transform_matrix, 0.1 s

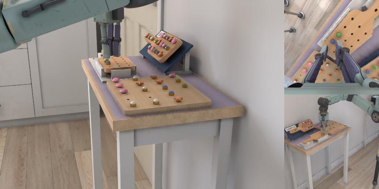R 560 345 71, 1 0 -100, 73 68 1, 21. Camera 412 -730 317, 21 92 -34, 97 -23 0
matrix: -0.684 0.729 0.007 0.560 0.729 0.684 0.003 0.345 -0.002 0.007 -1.000 0.071; gripper: 0.021

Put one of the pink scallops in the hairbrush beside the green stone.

matrix: -0.785 0.620 0.006 0.562 0.620 0.785 -0.004 0.296 -0.007 0.000 -1.000 0.069; gripper: 0.030
